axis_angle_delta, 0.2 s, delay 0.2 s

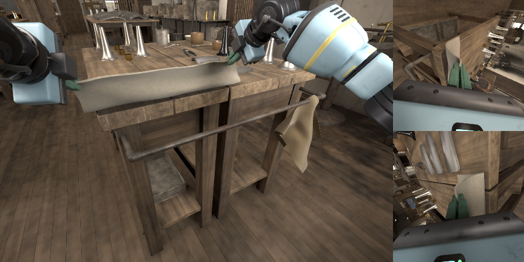R 776 -458 934, 76 -3 -65, -65 -2 -76, 3. L 711 -4 952, 79 -28 -54, 51 -19 84, 3. Camera 268 -43 1079, 73 -41 -55, -49 -87 0

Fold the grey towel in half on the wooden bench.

right position: -0.6 0.1 0.2; rotation: 0.22 -0.79 -0.58 0.9; gripper: 0.0
left position: 0.6 0.4 -1.9; rotation: 0.42 0.90 -0.08 0.6; gripper: 0.0
